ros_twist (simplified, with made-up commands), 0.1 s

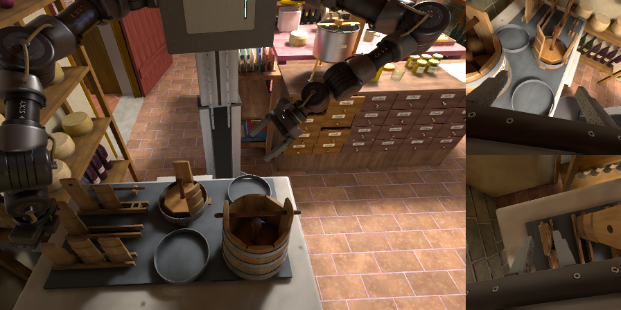R 588 -540 170, -4 -37 -93, -99 12 0, 31. L 416 75 255, 11 -76 -64, -99 -14 0, 110. Base. Camera 973 -92 774, -71 10 -70, 16 99 -1

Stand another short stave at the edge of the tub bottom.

right_twist: {linear: {x: -0.001, y: 0.004, z: -0.078}, angular: {x: 0.00, y: 0.00, z: 0.00}}
right_gripper: {position: 0.031}
left_twist: {linear: {x: 0.000, y: 0.000, z: 0.000}, angular: {x: 0.00, y: 0.00, z: 0.00}}
left_gripper: {position: 0.110}
cmd_vel: {linear: {x: 0.000, y: 0.000}, angular: {z: 0.00}}
